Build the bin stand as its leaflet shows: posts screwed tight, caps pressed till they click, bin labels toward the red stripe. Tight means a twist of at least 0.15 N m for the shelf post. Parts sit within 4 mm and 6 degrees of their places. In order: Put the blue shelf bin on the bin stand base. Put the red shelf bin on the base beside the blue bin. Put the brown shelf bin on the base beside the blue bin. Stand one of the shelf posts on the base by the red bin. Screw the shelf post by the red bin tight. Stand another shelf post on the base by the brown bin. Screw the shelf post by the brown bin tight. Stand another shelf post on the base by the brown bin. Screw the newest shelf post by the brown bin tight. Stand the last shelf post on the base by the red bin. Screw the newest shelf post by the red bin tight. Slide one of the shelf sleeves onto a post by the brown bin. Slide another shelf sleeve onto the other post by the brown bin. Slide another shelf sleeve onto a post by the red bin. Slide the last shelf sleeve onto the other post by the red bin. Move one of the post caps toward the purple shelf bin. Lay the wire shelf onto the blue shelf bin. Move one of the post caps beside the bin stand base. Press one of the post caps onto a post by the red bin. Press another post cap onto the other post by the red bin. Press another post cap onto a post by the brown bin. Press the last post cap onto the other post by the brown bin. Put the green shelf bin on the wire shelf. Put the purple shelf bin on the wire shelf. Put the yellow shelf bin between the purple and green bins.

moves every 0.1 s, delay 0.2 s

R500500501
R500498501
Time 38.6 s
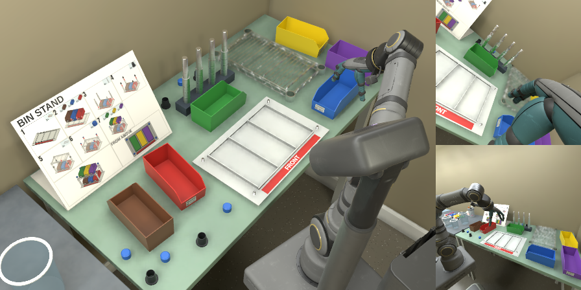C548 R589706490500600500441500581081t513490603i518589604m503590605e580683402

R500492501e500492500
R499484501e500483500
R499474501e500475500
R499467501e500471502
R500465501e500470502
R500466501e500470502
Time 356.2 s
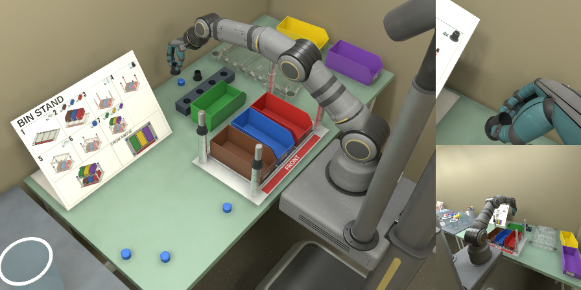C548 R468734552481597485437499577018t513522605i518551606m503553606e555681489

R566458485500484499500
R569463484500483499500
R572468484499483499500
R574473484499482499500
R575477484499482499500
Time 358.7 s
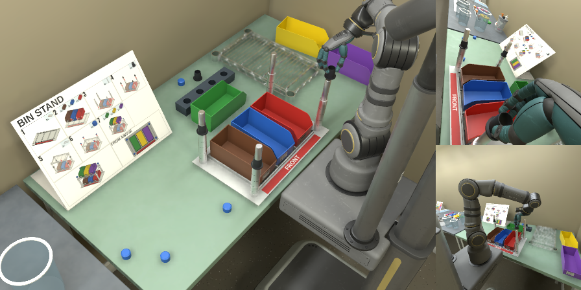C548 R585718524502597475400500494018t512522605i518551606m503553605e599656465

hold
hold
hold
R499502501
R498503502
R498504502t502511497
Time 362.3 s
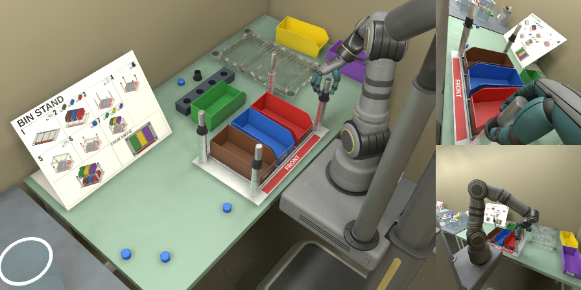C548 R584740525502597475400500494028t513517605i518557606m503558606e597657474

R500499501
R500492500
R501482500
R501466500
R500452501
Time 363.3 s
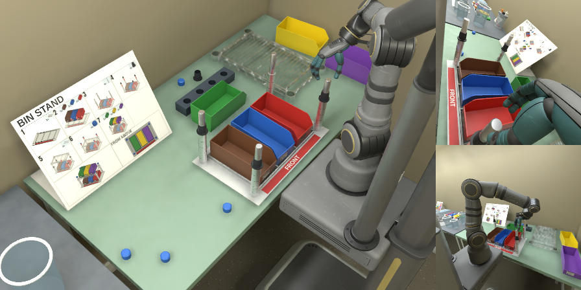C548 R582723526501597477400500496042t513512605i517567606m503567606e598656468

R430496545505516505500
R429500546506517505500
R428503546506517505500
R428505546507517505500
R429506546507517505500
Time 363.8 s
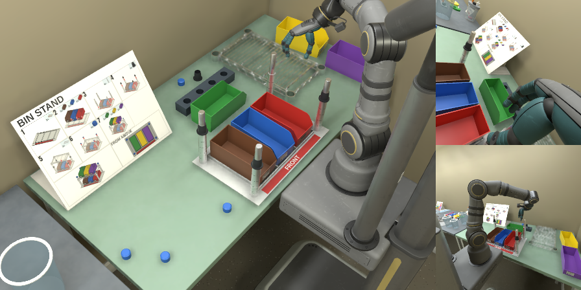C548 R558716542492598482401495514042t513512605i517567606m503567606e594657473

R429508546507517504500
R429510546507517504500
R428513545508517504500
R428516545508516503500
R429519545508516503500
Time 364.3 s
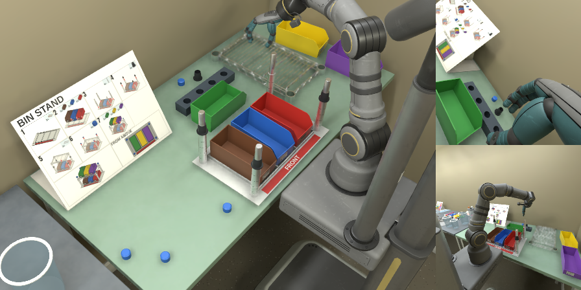C548 R531719560485599492407488534042t513512605i517567606m503567606e585661484

R431523545508516503500
R433529544508516503500
R435536542507516502500
R440546538507514502500
R446555533506512501500
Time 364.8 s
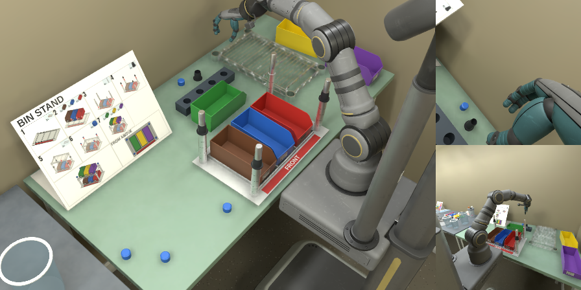C548 R504726578481598505417482552042t513512605i517567606m503567606e571673495

R458562525506509501500
R472566517504507501500
R484564510
R493558506
R498548503
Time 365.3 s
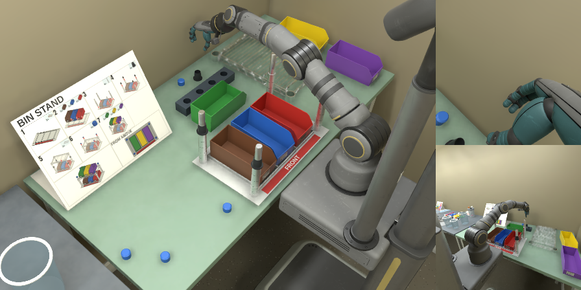C548 R484745590482597514425477562042t513512605i517567606m503567606e557695504

R501537502
R501524500
R501513500
hold
hold
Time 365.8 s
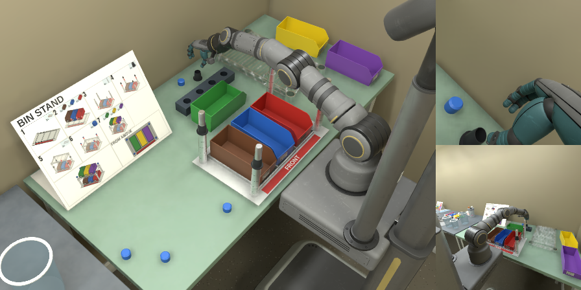C548 R482764591482597516427476564042t513512605i517567606m503567606e555705507

hold
hold
R501509501
R502518501
R502525501501500499500
R501526500
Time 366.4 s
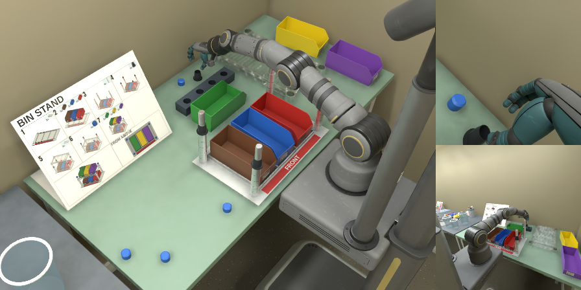C548 R482765591481597516427476564042t513512605i517567606m503567606e555705507

R500523500
R500520500
R500514500
R501510500
R501505500
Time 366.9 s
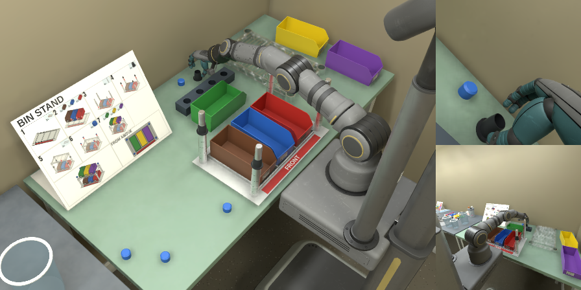C548 R483775591482597517427476563042t513512605i517567606m503567606e555711509

R501503500
hold
hold
hold
hold
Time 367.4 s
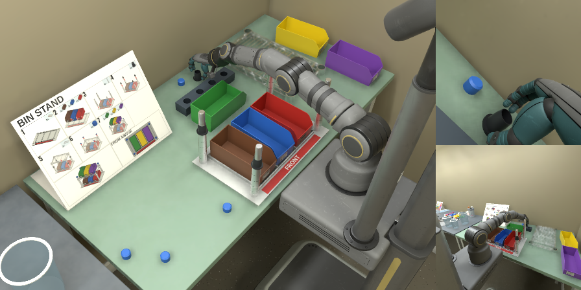C548 R483777591482597517427476563042t513512605i517567606m503567606e556712509

hold
R500499500
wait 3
Rt500507500i500495500m500494500
hold
Ri500494500m500494500
Rt500505500i500493500m500494500
Rt500505500i500493500m500494500
Ri500493500m500494500
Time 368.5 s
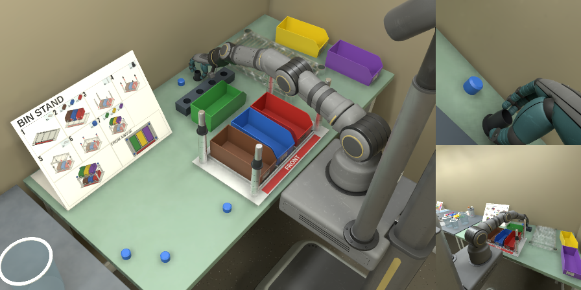C548 R483777591482597517427476563032t513518605i517562606m503561606e555712509

Rt500505500i500493500m500494500
Rt500500499i500498499m500494499
Rm500494499
Rt500506498i500494498m500498499
Rt501512497i500492498
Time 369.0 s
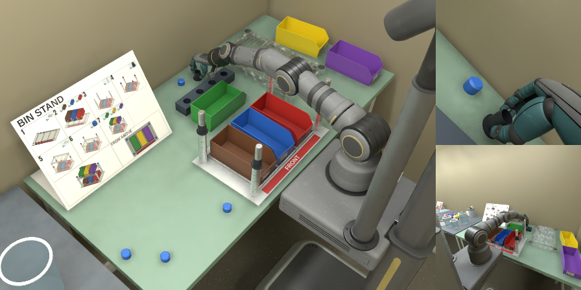C548 R483777591482597517427476563021t513521605i517555606m503554606e555712509

Rt501513498
R500496500m500498499
R500490500t500510498
R501479500i500492498
R501468499t501510498
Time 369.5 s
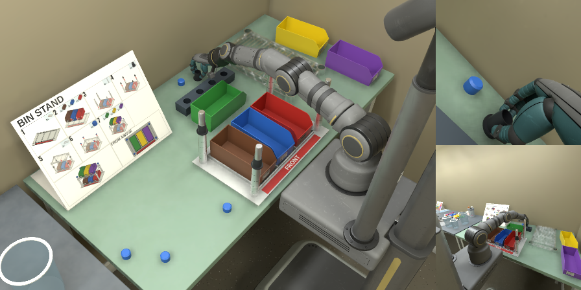C548 R483777591482597517427476564019t513522604i518554605m503553606e555712509

R503455499e499471491
R505444497500498500500t502511498i499492498m501497499e502465489
R510435496500496500500t502512497e506459488
R515429493499494500500
R521427489499491500500i499491497
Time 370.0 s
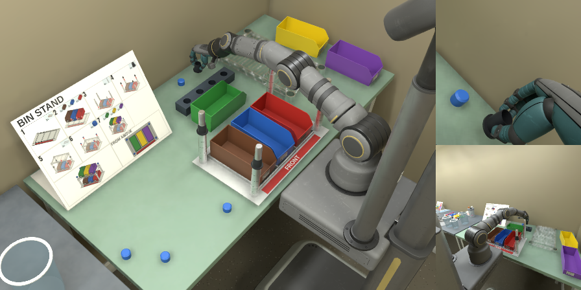C548 R483765591482597517426476563019t513522605i518553606m503553605e555704507

R527428486499488500500t501513496i499490496m500496498
R534431482500484500500
R542436478500481500500t501514496i499490497
R549444474499477500500m500497499
R554451471499474500500
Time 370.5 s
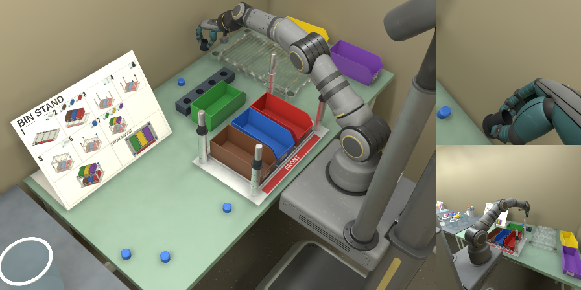C548 R491738587480597514419476554019t513522605i518553605m504553605e563686502

R559459469499472500500
R563466467499470500500
R566474465499469500500
R567480464499468500500
R567486464499468500500
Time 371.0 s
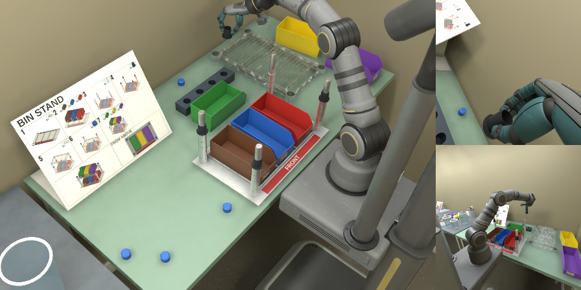C548 R511719576476597507406475525019t513522604i517553606m503553605e578671498

R564491465499469500500
R558498469499471500500
R549505474499475500500
R537513481499481500500
R524519488499488499500
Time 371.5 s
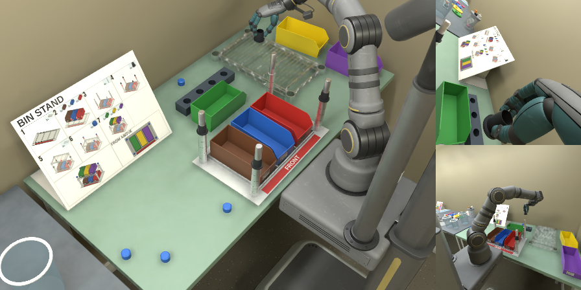C548 R536713562475597497404475485019t513522604i517553606m503553605e589666494

R513518493
R506513497499497499500
hold
hold
hold
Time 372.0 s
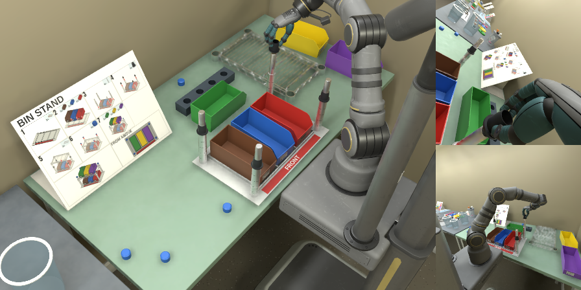C548 R546719556477597493408476470019t513522604i517553606m503553605e591666495

hold
hold
hold
Rt503514497
R499500501
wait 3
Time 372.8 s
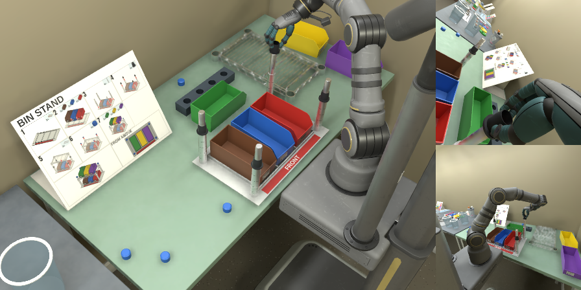C548 R547719556477597492408476469019t514522605i517553606m503553605e591667495

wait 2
R500501501
R500502501t500514496i500489496m500498499
R500504501
R500504501
R500505500
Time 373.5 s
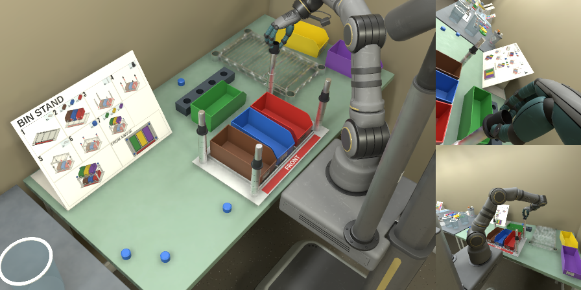C548 R546720557477597492408476469019t514522605i517553605m503553605e591667495

R500506500
R500508500
R500512500
R500517500
R500523500
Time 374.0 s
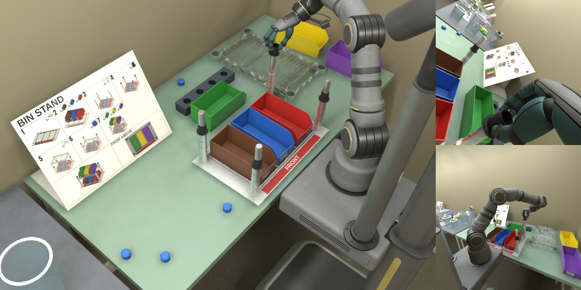C548 R546722557477597492408476469019t512522605i518553605m503553605e591667496

R500529500
R500533501e495506508
R500534500
R500530500t503513497m501497500
R500525500
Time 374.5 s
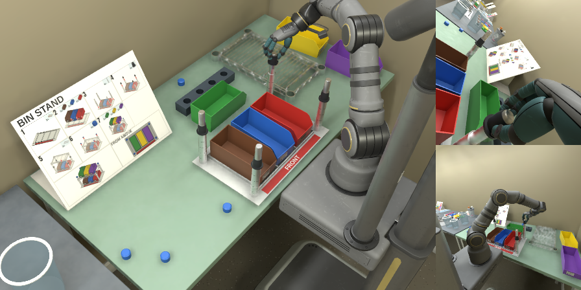C548 R546732557477597492408475469019t512522605i518553605m503553605e591668498

R500518500
R500514500
hold
hold
hold
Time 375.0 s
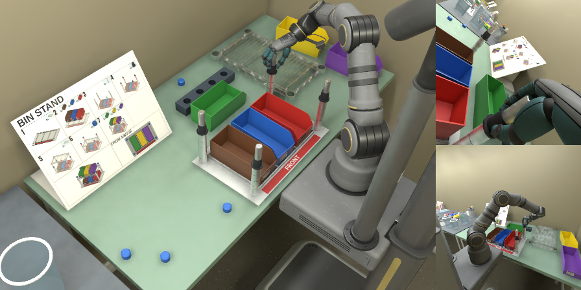C548 R546741557477597492408476469019t513522605i518553605m504553606e590670500

hold
Rt502510498i499491498m500498499
R500499500t501503499i500497499m500499499
Rt500499500i500501500m500501500
R500498500t500499500i500501500
Rt500498500i500502500m500502500
Rt500498500i500502500m500503500
Rt500495500i500506500m500508500
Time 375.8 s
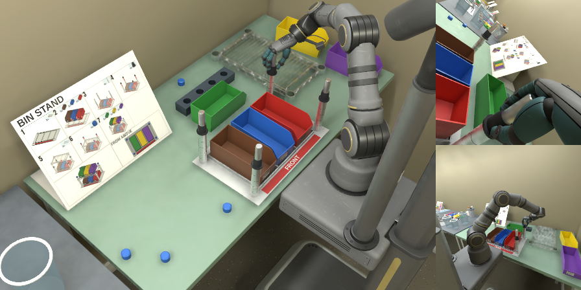C548 R546741557477597492408476469022t513520605i518555606m504554606e590671501

Rt500491500i500511500m500512500
Rt500493500
hold
R500499501m500501500
R500491501
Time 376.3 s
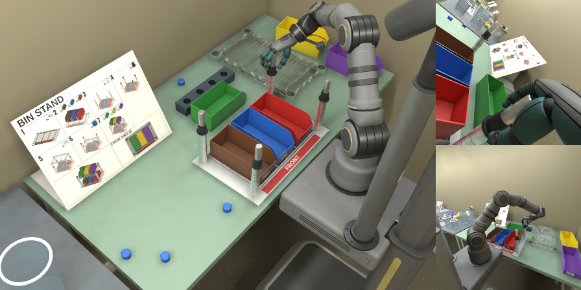C548 R546741557477597492408476469041t513512605i518566606m504566606e590671500

R500481501
R500465501
R500451500
R495438502499503500500
R487431504497508499500
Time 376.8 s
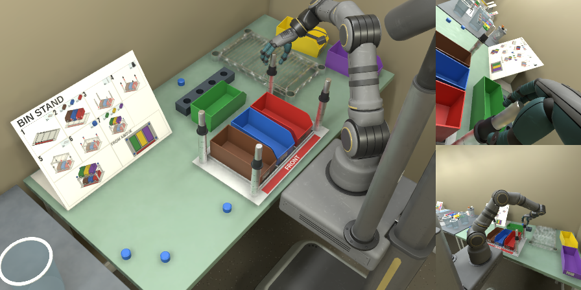C548 R546735557477597492408476469043t513512605i518567606m504566606e590670499

R473437509494517497500
R459450514491526495500
R448468518488533495500
R443482520487536495500
R441493521486538497500
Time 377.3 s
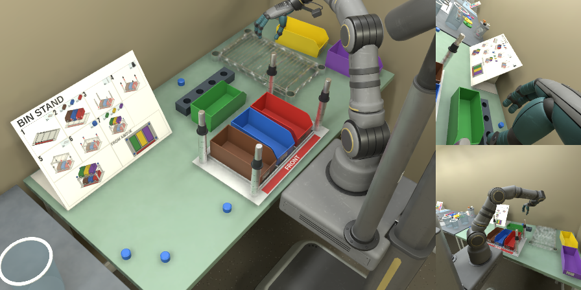C548 R538712560479597490403478488043t513512605i518567606m504566606e589666494

R441499522486538498500
R441503522486539500500
R442506522486538501500
R442510521487538502500
R442513521487538504500
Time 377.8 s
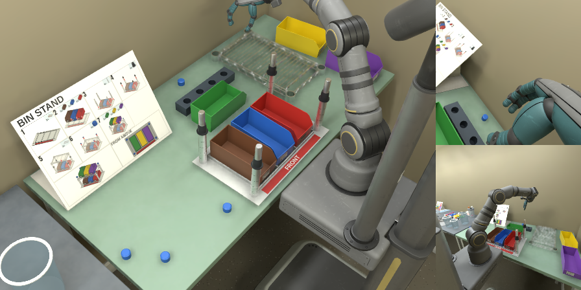C548 R516709568477596482409485540043t513512605i518567606m504566606e581669495

R442518521487539505500
R442522520488539507500
R442530520489539508500
R443538520490538509500
R446549519491536510500
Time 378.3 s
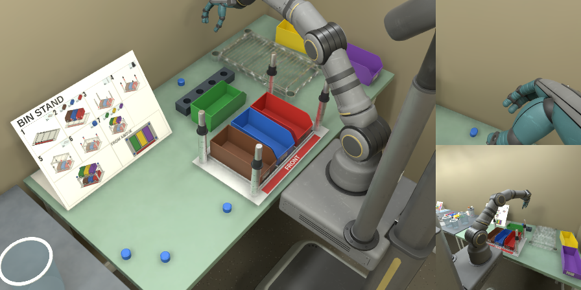C548 R493714575462590480441493581043t513511605i518567606m504566606e569676497

R450559517493533510500
R458569513495528509500
R467575510497522507500
R478576507498515505500
R487574504499509503500
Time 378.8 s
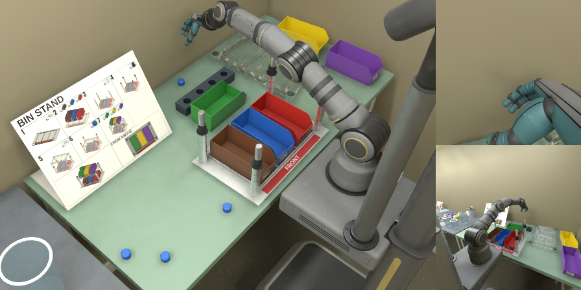C548 R473734582445583491483499598043t513511605i518567606m504566606e554691498

R494566503
R498558501
R501546501
R501535500
R501522500
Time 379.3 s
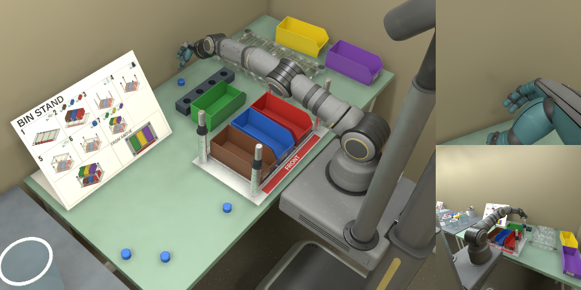C548 R468760584441581496493500600043t513511605i518567606m504566606e548706500

hold
hold
hold
hold
hold
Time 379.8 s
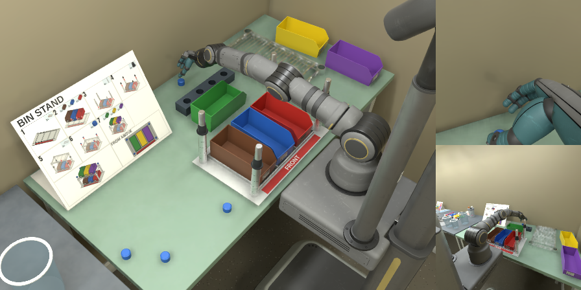C548 R468768584441581496493500600043t513511605i518567606m504566606e548711501

hold
hold
R501500500
hold
hold
R501499500
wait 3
R501508500
R501517500
R501524500
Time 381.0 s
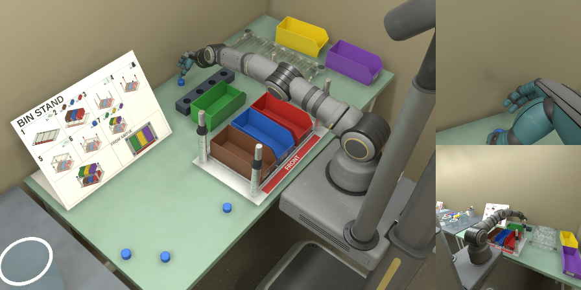C548 R468768584441581496493500600043t513511605i518567606m504566606e548711501

R500525501
R500522501
R500520500
R501515500
R500510500
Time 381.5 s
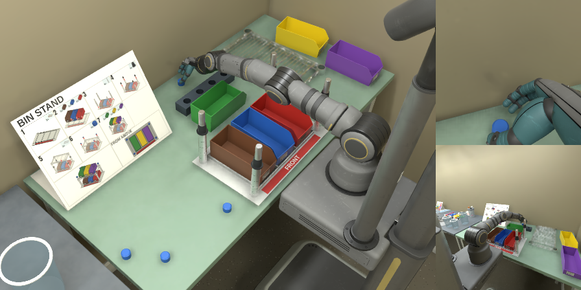C548 R468775584441581496493500600043t513511605i518567606m504566606e548716502

R501506500
hold
Rm500500499
hold
R500500500500501500500
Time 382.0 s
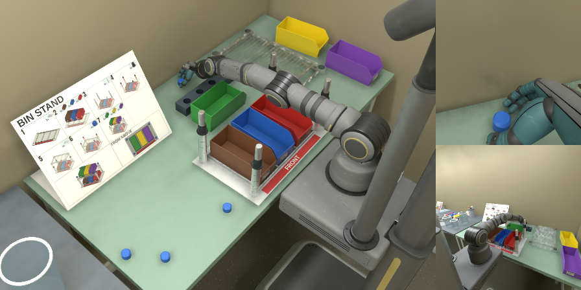C548 R468780584441581496493500600043t513511605i518567606m504566606e548719503

Rm499501500
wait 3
Rt500503500i500497500m500498500
Rt500505500i500495500m500495500
Rt500505500i500495500
Rt500505500i500494500m500495501
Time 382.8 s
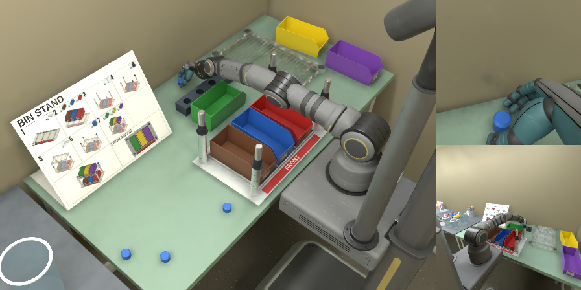C548 R468780584441581496494500600042t513512605i518567606m503566605e548719502

Rt500505500i500494500m500495501
Rt500505500i500494500m500495500
Rt500505500i500494500m500494500
Rt500505500i500494500m500494500
Rt500506500i500493500m500494500
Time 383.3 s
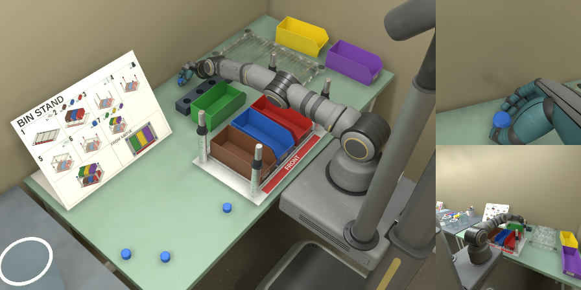C548 R468780584441581497494500600027t513519605i518558606m503559606e548719502

Rt500500499i500499499m500494499
Rt500505499i499496499m500499499
Rt501510498i499493498m500498499
Rt501516496i499491497
Rt501512497i500493498
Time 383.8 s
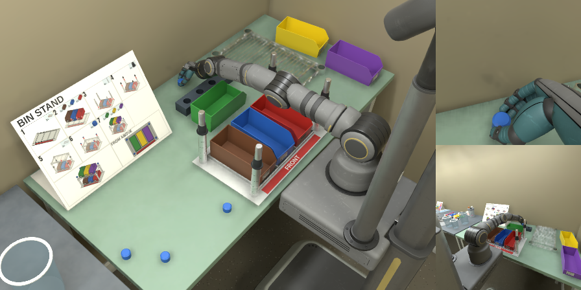C548 R468780584441581496494500600022t513520605i518554606m503553606e548719502

R501499501t500511497m500498499
R501494501
R501486501
R500473500
R500461500
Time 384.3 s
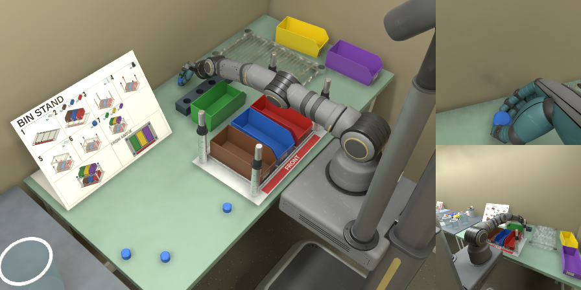C548 R469780584441581496494500600020t513522605i518554606m503554605e548719502

R502448500500499500500
R507439500500498500500e504458491
R524439498500494500500
R542447495500489500500
R560460491499483500500
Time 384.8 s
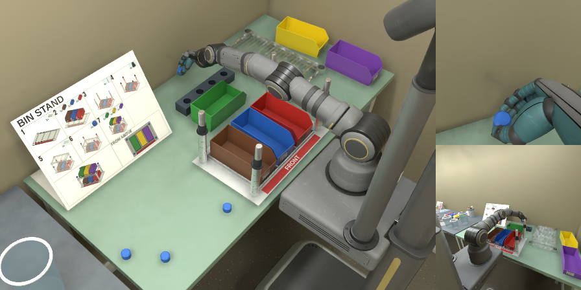C548 R469765584441581496493500600020t512522605i518554606m503555605e548708500

R569472487500479500500t502511498i499492498m500496499
R574481485500477500500t502512497i499491497
R576486485501476500500t502514496i499490497m501495498
R577491485500476500500e562474507
R578494486500476500500
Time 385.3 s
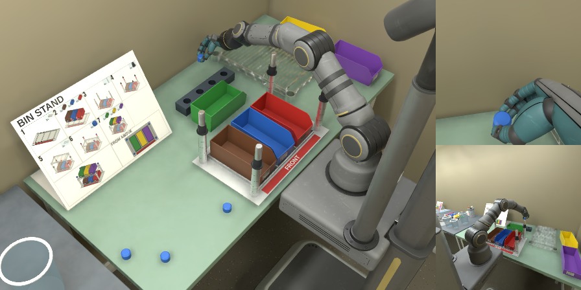C548 R490750581443581485474500597020t512522605i518554606m503554605e567684504

R578497487500476500500
R579499487499476500500
R579501488499476500500
R580503488499476500500
R580505488499477500500
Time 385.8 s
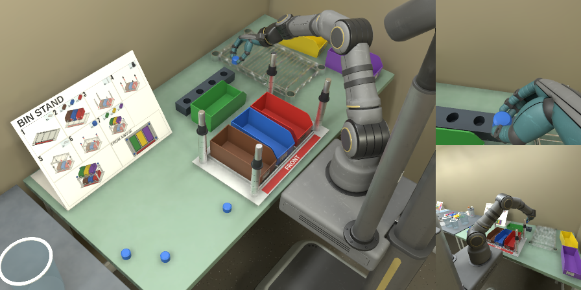C548 R520747575451581469446499584020t512522604i518554606m504554605e588676505

R580507487499477500500
R580509487499477500500
R579511487499477500500
R579513488499477500500
R578516487499477500500
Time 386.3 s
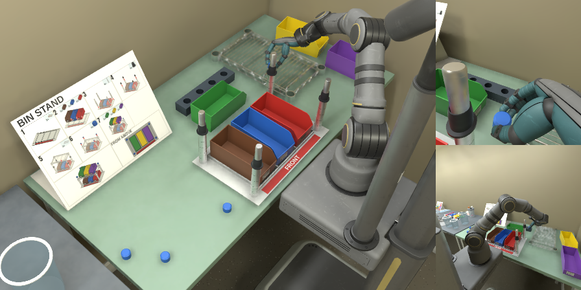C548 R551749569462581455423499564020t512522604i518554606m504554605e600677507

R577521487499477500500
R575526487499478500500
R569532489499480499500
R560537490499483499500
R546540492499486499500
